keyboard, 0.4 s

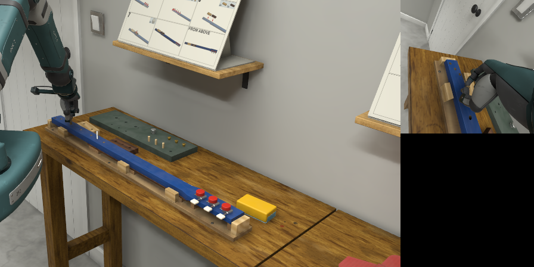R -405 616 1495, 1 100 5, 5 -5 100, 0, tips 18 36 106, 19 54 108, 7 45 63. Base. Camera 1547, 2 39 92, 100 -5 0

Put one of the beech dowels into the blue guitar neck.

> f4
